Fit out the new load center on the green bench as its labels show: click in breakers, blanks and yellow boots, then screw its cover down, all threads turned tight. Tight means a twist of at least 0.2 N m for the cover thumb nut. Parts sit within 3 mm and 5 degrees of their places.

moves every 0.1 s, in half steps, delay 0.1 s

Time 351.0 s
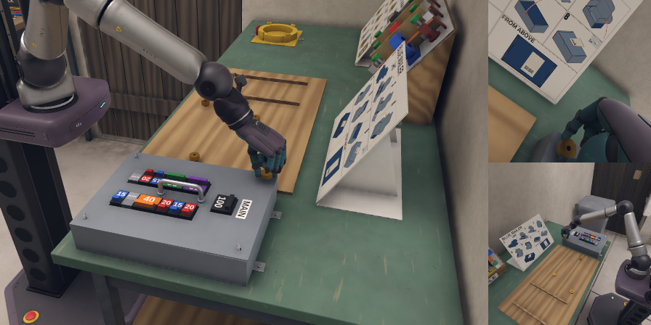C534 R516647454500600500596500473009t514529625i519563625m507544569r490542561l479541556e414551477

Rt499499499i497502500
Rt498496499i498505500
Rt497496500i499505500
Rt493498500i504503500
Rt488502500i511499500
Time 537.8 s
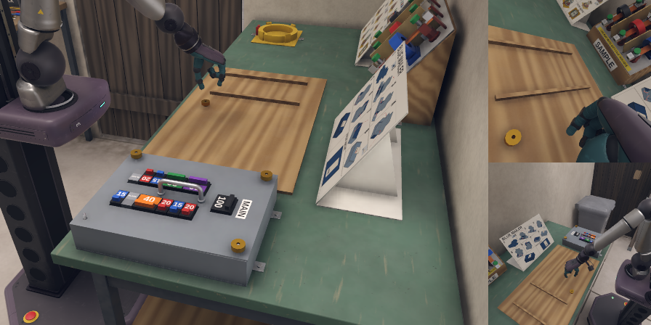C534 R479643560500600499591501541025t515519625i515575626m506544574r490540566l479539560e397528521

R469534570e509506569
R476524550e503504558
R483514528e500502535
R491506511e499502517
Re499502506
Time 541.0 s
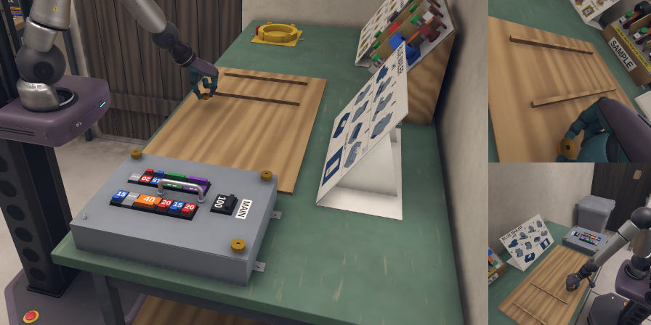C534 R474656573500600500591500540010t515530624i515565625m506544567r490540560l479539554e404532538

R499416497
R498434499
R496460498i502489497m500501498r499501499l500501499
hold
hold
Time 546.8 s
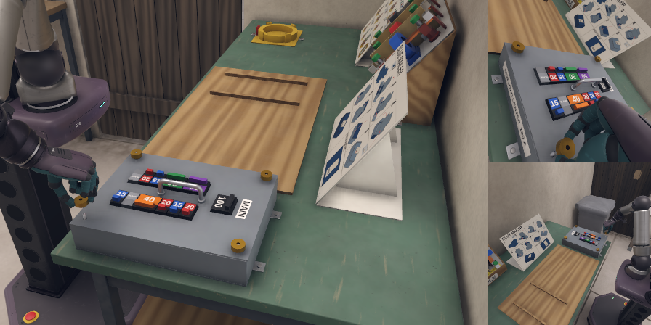C534 R425640420501600500591499541010t516530624i515564625m506545563r490543556l478542551e394541479

R499510502
R499510502
R499510502
R499510502
R499510502
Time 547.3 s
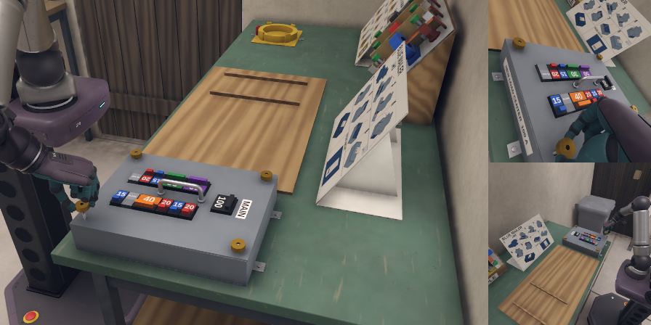C534 R425642420501600500591499541010t516530624i515564625m506545563r490543556l478542551e394541477

R499510502
R497510501
R497508501
R499510502
R499510502
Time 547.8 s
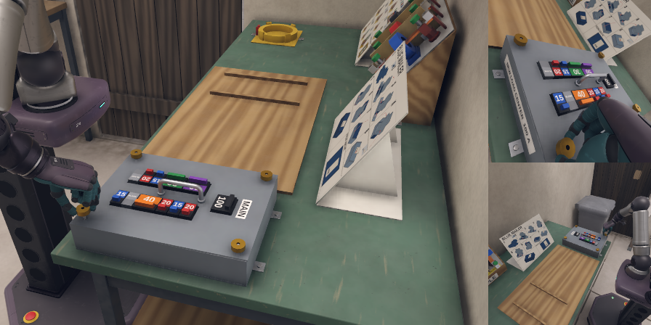C534 R425645420501600500591499541010t516530624i515564625m506545563r490543556l478542551e394542476

R499508502
R499504502
hold
hold
Rt501519494i503482494
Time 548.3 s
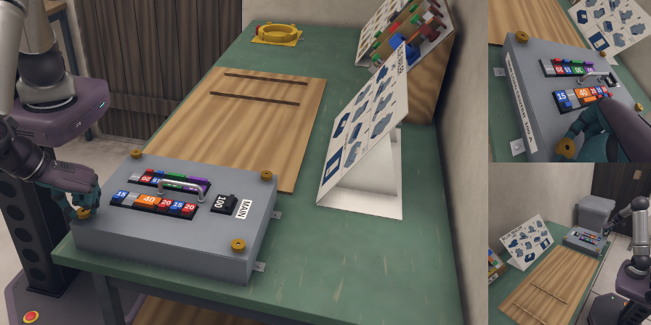C534 R425647420501600500591499541010t516530624i516564625m506545563r490543556l478542551e394543475

Rt500508498i501493498m500500501r500500501l500500501
Rt500495500i500505500m500500502r500499502l500499502
Rt498495500i502505500m500500503r500499503
Rt493497500i507503500m500500503l501499502
Rt487502500i512498500r500500502
Rt486507500i513494500m500500502l501500501
Rt491508500i508492500r500500501l500500501
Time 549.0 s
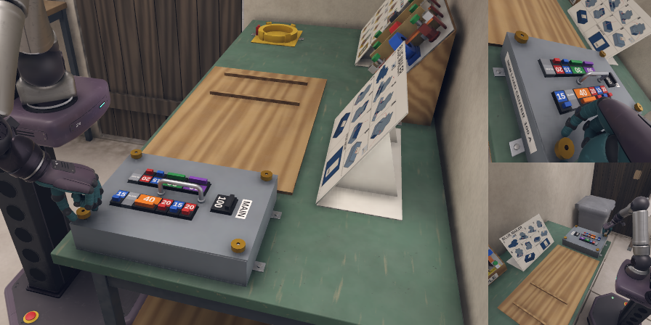C534 R425647420501600500591499541014t506527624i525567625m506545566r490542559l478541553e394543475

Rt500511499i500489498m500500502r500500501l500500501
Rt509515498i493485496
Rt513517497i492483494r500500501
Rt515511499i494487496l500500501
Rt515511498i494488495
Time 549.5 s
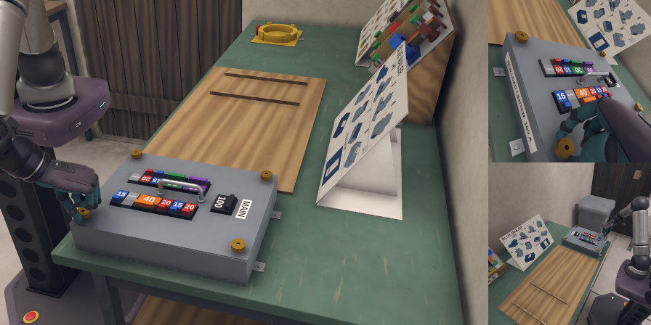C534 R425647420501600500591499541001t503535624i528558625m506545568r490542561l478541554e394543475

Rt515512496i493487494
Rt514514495i492487493r500500501
Rt515515494m500500501
Rt514517494i494485494
Rt513519493i496484494
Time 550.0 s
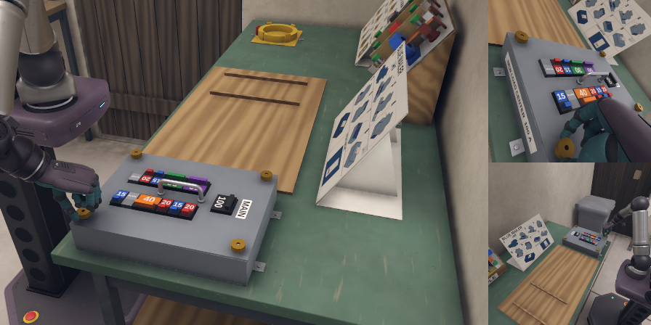C534 R425647420501600500591499541008t509530624i522562625m506545569r490542562l478541555e394543475

Ri497483494
Rt510520493
Rt504500499i498502500
Rt503497499i499505500
Rt501496500
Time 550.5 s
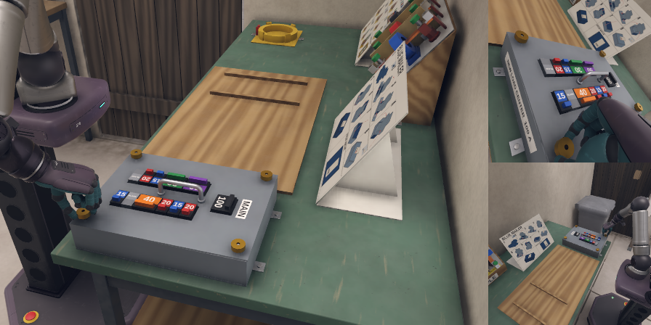C534 R425647420501600500591499541012t517528624i515565625m506545569r490542562l478541555e394543475

Rt495498500i504503500
Rt488501500i510499500
Rt484505500i514495500
Rt486507500i512493500
Rt496510500i505491499
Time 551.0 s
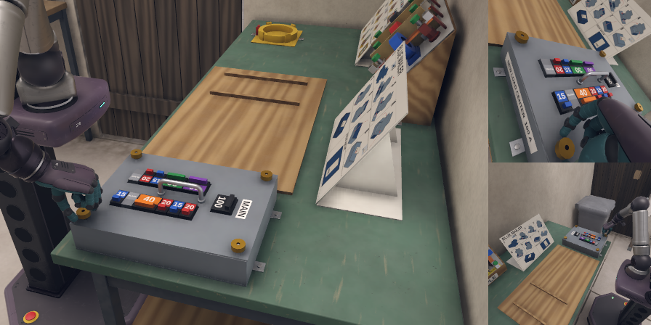C534 R425647420501600500591499541012t504528624i527565625m506545569r490542562l478541555e394543475

Rt506514499i496487497
Rt513517497i492483494
Rt515512498i492487495
Rt515511497
Rt515512497
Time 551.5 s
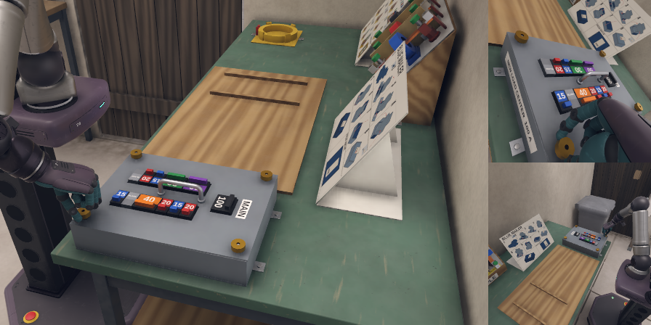C534 R425647420501600500591499541003t503534624i528559625m506545569r490542562l478541555e394543475

Rt515514496i494486494
Rt515516495i494486494
Rt515517494i494485493
Rt514518493i495484493
Ri496483494
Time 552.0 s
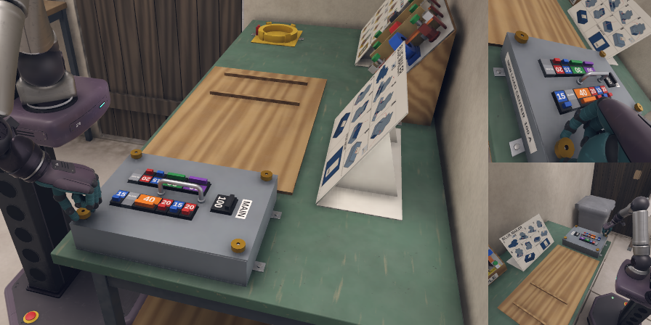C534 R425647420501600500591499541009t510530625i521563625m506545569r490542562l478541555e394543475

Rt511521493
Rt504501499i497501500
Rt502498500i498503500
Rt501496499i499504499
Rt498498499i502503499
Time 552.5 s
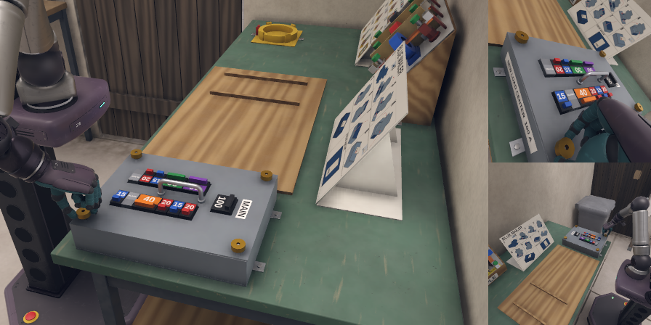C534 R425647420501600500591499541014t517527624i515566626m506545569r490542562l478541555e394543475

Rt491500500i508501500
Rt485504500i513497500
Rt485507500i514493500
Rt492508500i508492500
Rt502512499i499489498
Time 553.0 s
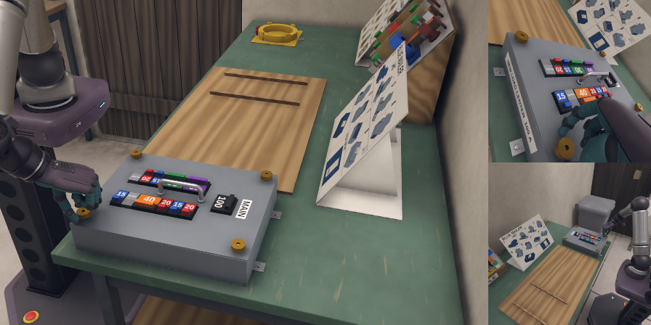C534 R425647420501600500591499541009t502530624i530564625m506545569r490542562l478541555e394543475

Rt511516498i493484496
Rt513517497i491483494
Rt515512498i493487495
Rt515512497i493487494
Rt515513496i493487494
